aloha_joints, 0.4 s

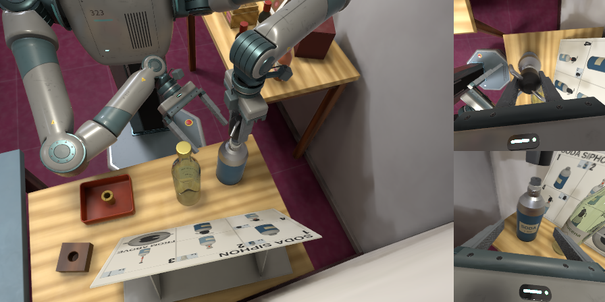R joints 71 -2 -99 134 7 -103 88, 433 200 146, 71 53 -47, 60 -80 0, 128. L joints 132 47 -120 117 116 -81 161, 508 258 275, 0 0 -100, 98 18 0, 49. Torso joints 647. Base. Camera 906 79 922, -46 18 -87, 24 97 8
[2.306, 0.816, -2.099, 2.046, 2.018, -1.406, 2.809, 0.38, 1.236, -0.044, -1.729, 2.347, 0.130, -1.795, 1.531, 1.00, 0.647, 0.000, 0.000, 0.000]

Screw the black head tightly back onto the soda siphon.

[2.273, 0.818, -2.111, 2.065, 1.980, -1.374, 2.824, 0.30, 1.230, -0.036, -1.733, 2.278, 0.120, -1.720, 1.519, 1.00, 0.647, 0.000, 0.000, 0.000]
